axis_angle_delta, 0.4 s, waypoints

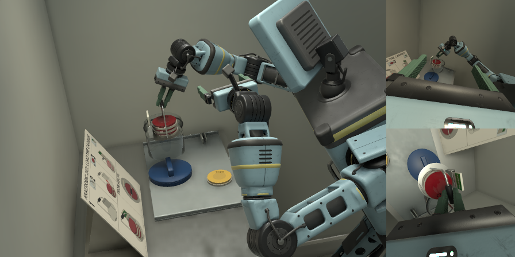R 616 -410 280, 47 5 -88, 88 9 47, 13. L 427 18 512, 26 -96 -7, -96 -27 7, 110. Base. Camera 526 1376 1098, -1 -89 -46, -99 6 -10

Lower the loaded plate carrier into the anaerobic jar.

right position: 1.7 -10.3 0.2; rotation: -0.57 -0.66 -0.49 0.2; gripper: 0.8
left position: 0.0 0.0 0.0
base: 0.0 0.0 0.0
